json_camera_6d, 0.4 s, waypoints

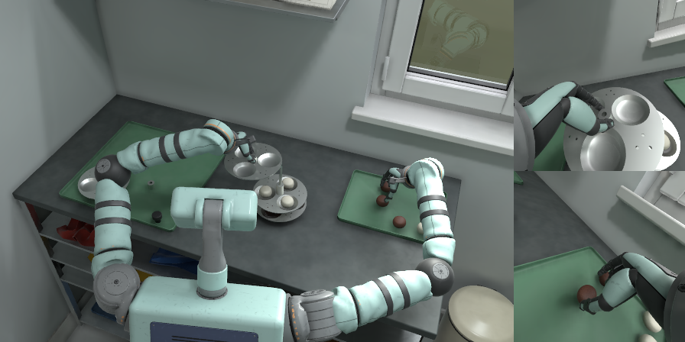R 389 61 1538, -29 70 65, -1 -68 73, 36, tips 13 6 105, 13 73 106, 6 36 62. L -13 -42 1425, 47 64 61, 3 68 -73, 9, tips 14 -22 104, 13 -51 105, 5 -38 52. Base. Camera 1155, 0 -73 -68
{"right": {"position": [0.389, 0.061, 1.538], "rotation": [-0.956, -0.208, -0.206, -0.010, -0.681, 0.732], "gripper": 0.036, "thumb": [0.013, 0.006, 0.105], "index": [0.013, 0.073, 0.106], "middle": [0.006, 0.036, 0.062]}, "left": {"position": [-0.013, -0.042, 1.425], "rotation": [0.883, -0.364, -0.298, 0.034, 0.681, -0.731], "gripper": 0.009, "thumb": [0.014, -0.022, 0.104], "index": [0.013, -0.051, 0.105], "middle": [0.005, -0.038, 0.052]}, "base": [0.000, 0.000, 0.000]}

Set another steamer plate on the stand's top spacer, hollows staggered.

{"right": {"position": [0.389, 0.062, 1.538], "rotation": [-0.956, -0.209, -0.207, -0.010, -0.681, 0.732], "gripper": 0.037, "thumb": [0.013, 0.006, 0.105], "index": [0.013, 0.073, 0.106], "middle": [0.006, 0.036, 0.061]}, "left": {"position": [0.057, -0.041, 1.426], "rotation": [0.877, -0.365, -0.311, 0.026, 0.684, -0.729], "gripper": 0.000, "thumb": [0.014, -0.033, 0.101], "index": [0.015, -0.041, 0.102], "middle": [0.005, -0.037, 0.053]}, "base": [0.000, -0.001, 0.000]}
